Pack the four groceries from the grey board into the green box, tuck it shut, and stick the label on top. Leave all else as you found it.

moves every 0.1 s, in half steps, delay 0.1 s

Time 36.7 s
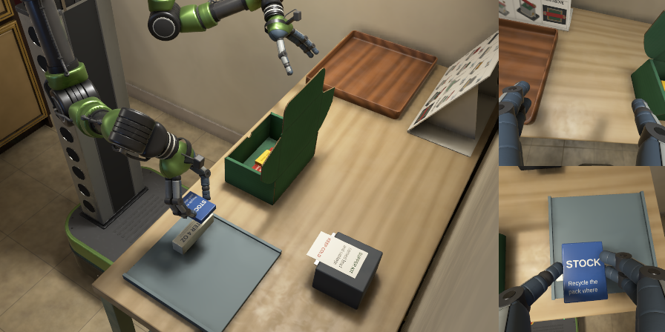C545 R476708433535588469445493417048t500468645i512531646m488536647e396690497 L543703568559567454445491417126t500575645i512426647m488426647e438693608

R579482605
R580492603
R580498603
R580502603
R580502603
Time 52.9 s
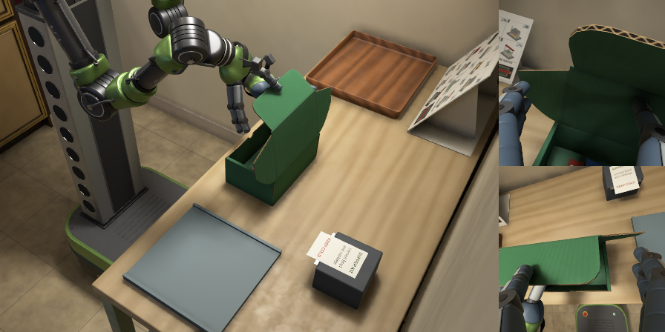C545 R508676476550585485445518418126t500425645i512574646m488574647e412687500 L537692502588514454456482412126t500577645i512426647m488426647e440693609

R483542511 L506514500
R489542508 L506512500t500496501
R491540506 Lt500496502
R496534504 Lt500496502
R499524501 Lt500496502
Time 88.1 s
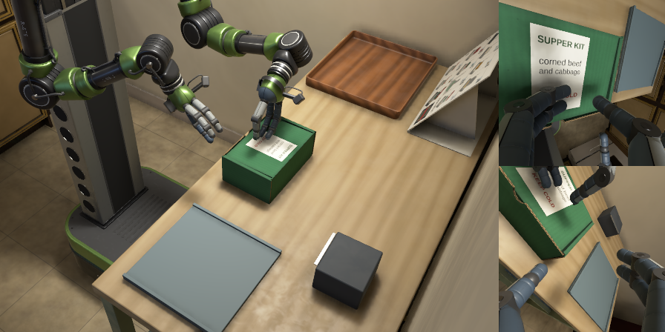C545 R479703482563556446515423438090t500446645i512553646m488553646e369693518 L511710492477586455451450428029t500523645i512478647m488475647e468687585

R455488429528530486500 L496520504
R456488431528530486500 L499516501
R462488439524526487500
R469490452520522489500 Lm500499501
R479494470 Li500498501
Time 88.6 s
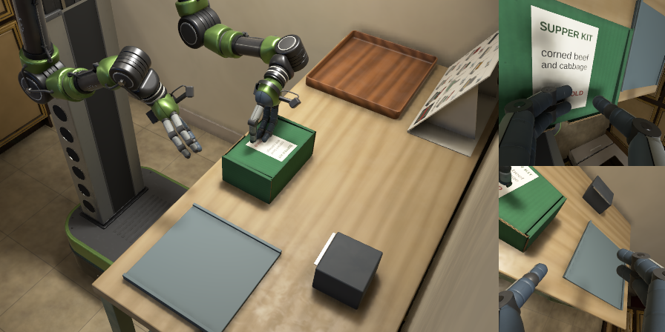C545 R470700466558561446491439422090t500446645i512553646m488553646e368692523 L510713493477586455451450429026t500523645i512479646m488480646e466687586

R490498487506506497500
Li500497501m500497501
R500500500 Lm500496502
hold
L497500500t500505500i500492501m500491502
L500478506t500513500i500481501m500480501
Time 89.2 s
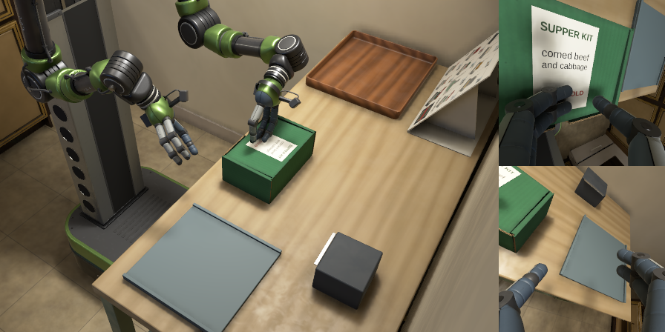C545 R467700462557562446484443419090t500446645i512553646m488553646e369692524 L510713493477587455451450428026t500523645i512480646m488480646e467687586

L503450514499500499500t500519500i500472500m500470500
L510432535497498492500t500515500i500475499m500471499
L514428559499494484500i500491499m500490499
L520442585500492475500i500502500m500503500
R497498503 L524454600500490469500m500508500
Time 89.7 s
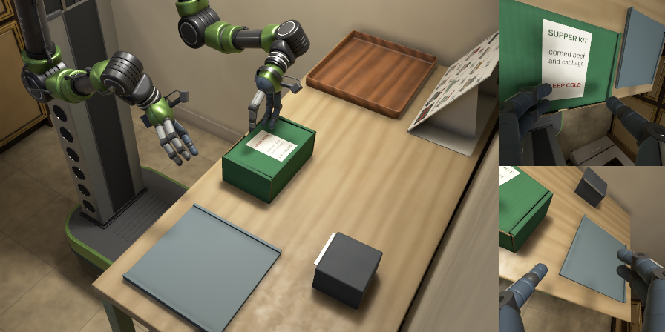C545 R467700462557562446485443419090t500446645i512553646m488553646e369692524 L512704498482587454450452428072t500541645i512453646m488451646e466688588

L527462609500488466500i500504500
L527466612499488465500
L528466610500488463500
L527468606500488466500i500501500
L521472592501490470500
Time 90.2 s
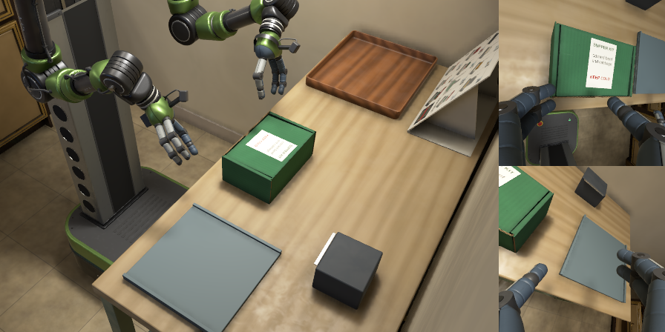C545 R467700462557562446485443419090t500446645i512553646m488553646e369692524 L519694524511588453445466423067t500542645i512458646m488459646e455692601

L517478574501492476500
L510486544501494484500
L504494521
L500498506
hold
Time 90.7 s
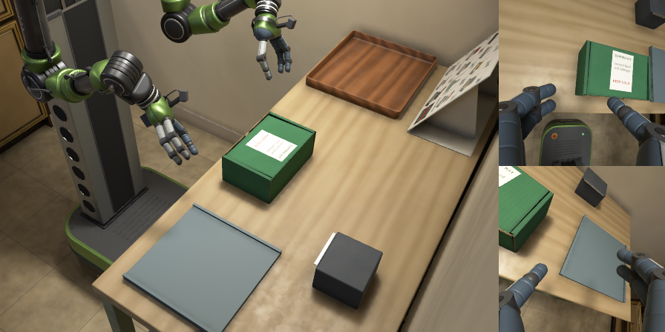C545 R467700462557562446485443419090t500446645i512553646m488553646e370692524 L522690536526585455445474420066t500542645i512459646m488459646e451693604

hold
hold
hold
hold
hold
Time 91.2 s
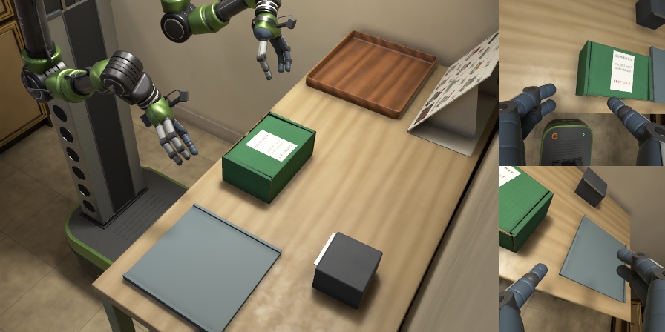C545 R467700462557562446485443419090t500446645i512553646m488553646e369692524 L523690536526585455445474420066t500542645i512459646m488459646e451693604

hold
hold
hold
hold
hold
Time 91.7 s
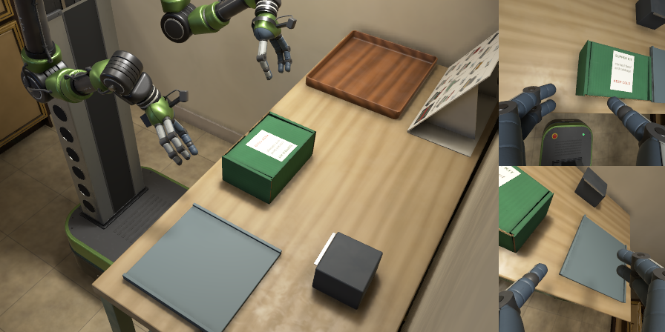C545 R467700462557562446485443419090t500446645i512553646m488553646e369692524 L523690536526585455445474420066t500542645i512459646m488459646e451693604

done
